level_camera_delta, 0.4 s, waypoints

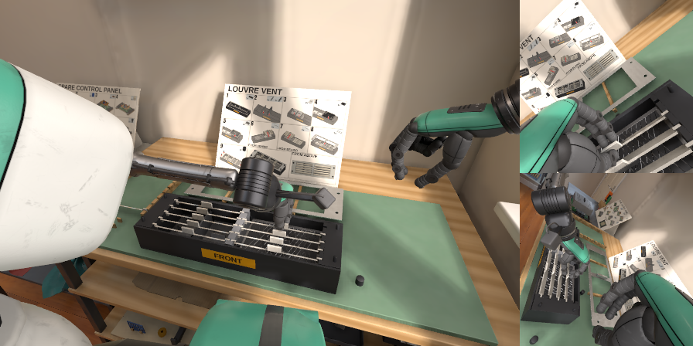R 241 237 373, -13 98 13, -74 -19 64, 15, tips 15 32 124, 23 61 125, 6 62 125, -10 41 66, -21 39 60. L 42 405 449, 5 99 11, -29 12 -95, 8, tips 15 -36 124, 23 -59 125, 6 -60 126, -10 -42 58, -22 -40 52. Base. Camera 499, -1 52 85, 100 1 0

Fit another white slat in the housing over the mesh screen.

R500500500500500500501t500500500m500500500l499500499 L499492499500500500506t500506500i500499500m500499500r500501507l501501505
